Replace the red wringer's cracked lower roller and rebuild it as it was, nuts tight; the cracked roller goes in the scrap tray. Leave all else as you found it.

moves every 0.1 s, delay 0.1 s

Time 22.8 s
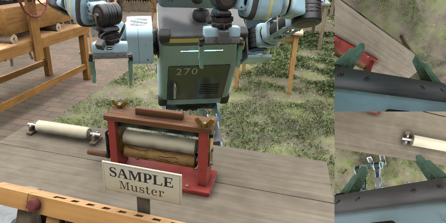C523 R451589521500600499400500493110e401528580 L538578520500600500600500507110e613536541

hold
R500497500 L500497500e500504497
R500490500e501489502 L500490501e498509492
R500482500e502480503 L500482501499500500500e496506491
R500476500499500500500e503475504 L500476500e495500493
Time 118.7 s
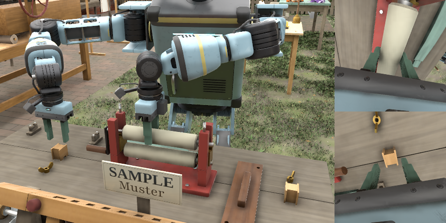C523 R407629493500600499405500532049e384557566 L484617467500600500532500595043e560547479

L500505501
hold
L500499500
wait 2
L500501500500500500516
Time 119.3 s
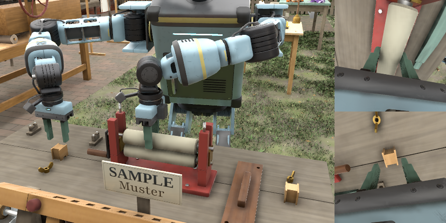C523 R407629493500600499405500532049e384557566 L484619468500600500532500595043e559549479

hold
hold
hold
hold
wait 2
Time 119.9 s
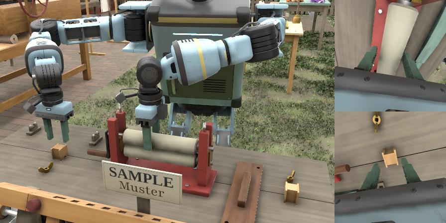C523 R407629493500600499405500532049e384557566 L484620468500600500532500595059e559549479

hold
L500492500500500500489
L500477500500499500500
L500461500500495500500
L500448500500490500500
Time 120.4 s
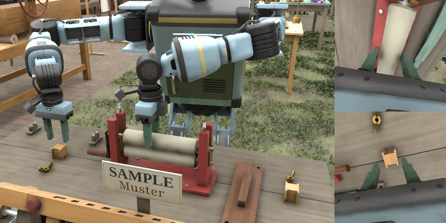C523 R407629493500600499405500532049e384557566 L484615468500600500532500595048e560547479

L504441499500486500500
L511440496500484500500e512465503
L526453492500480500500e525469500
L543474486500476500500
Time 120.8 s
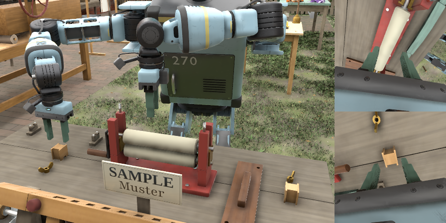C523 R407629494500600499405500532049e384556566 L486591467500600500513500599048e563533480

L555496481501475500500
L557507480500477500500
L558516481500479500500
L557518481501481500500
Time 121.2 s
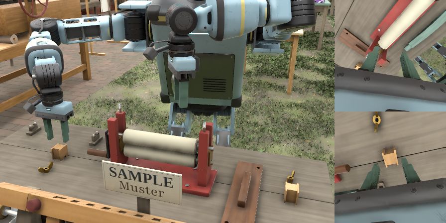C523 R407629493500600499405500532049e384556566 L507586459500600499477500597048e583528477

L557518480501481500500
L557518481500480499500e548507505
L557517481500480499500e545505508
L557516481500480500500e542507509
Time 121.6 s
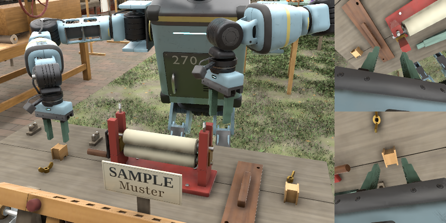C523 R407629493500600499405500532049e384556566 L532594451500600500449500586048e606532478

L557517480500480500500e541509511
L557518480500481500500e537510512
L554523482501480500500
L550530483501478500500
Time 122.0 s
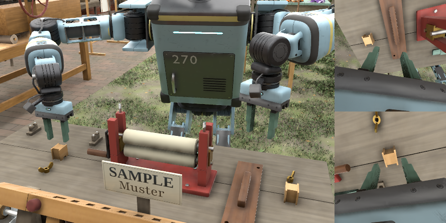C523 R407629493500600499405500532049e384556566 L557601442499600500426500567048e624536482

L540540486500479500500
L529550490500481499500
L517548494500486499500
L507538497499491500500e499514498
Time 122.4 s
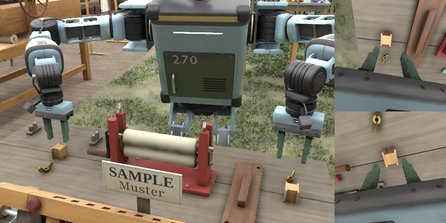C523 R407629493500600499405500532049e384556566 L575618436499600501409499541048e632545485

L501524499499496500500
L500510500
hold
hold
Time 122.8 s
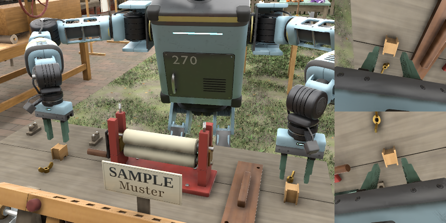C523 R407629493500600499405500532049e384556566 L577630435500600500406499533048e632549485

R499512500 L499511500
R499523499500499499500 L499522500500499500500
R499524499 L500524501
R499517499500500500460 L500517500500500500460
